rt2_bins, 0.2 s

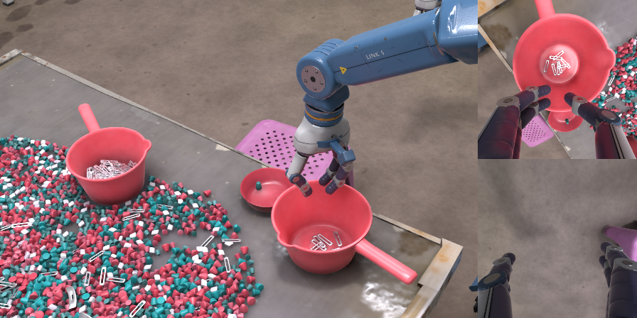R 659 -225 23, 0 0 -100, 0 100 0, 126, tips 0 -75 146, 12 74 147, -12 74 147. L 528 462 124, 4 5 -100, 48 88 6, 20, tips 0 19 146, 12 -18 147, -12 -18 147. Camera 89 1127 891, 51 -55 -66, -78 -62 -8

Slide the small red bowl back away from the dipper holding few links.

0 128 128 128 128 128 128 0 128 128 128 128 128 128 128 128 128 152 107 135 141 121 107 214 128 128 128 128 128 128 128 128 128
